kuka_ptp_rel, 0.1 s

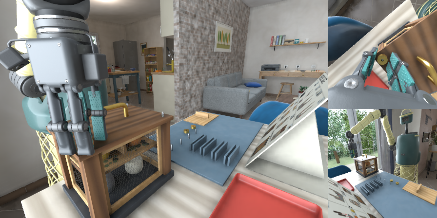R joints 149 -1 -23 98 15 -55 127, 733 -410 212, 0 0 -100, -43 90 0, 36. Torso joints 491. Base. Camera 970 -546 328, -49 82 -29, 86 50 -3

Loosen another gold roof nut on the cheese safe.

GRIP(11.9)
